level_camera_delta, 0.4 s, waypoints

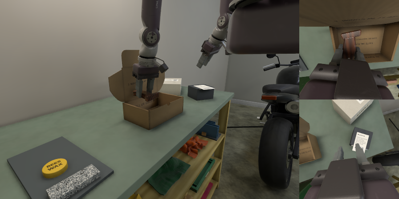R 281 64 833, -25 83 51, 75 -17 64, 40. L -27 162 616, -12 98 17, 84 1 54, 39. Base. Camera 285, -1 30 96, 100 2 0

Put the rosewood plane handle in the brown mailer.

R500500499 L503499508501505499493 B500500500
